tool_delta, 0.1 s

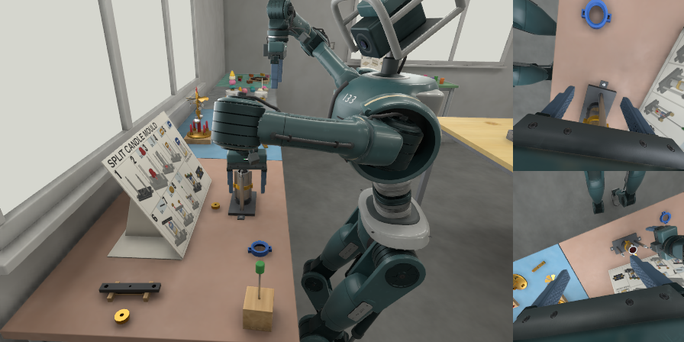R 69 166 1009, 1 100 0, -18 0 -98, 110. L -22 442 785, 0 100 -1, -100 0 -1, 84. Base. Camera 558, 1 44 90, 100 -2 0

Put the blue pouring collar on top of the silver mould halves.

R500500500500500500500 L555487523500500494500 B500500500
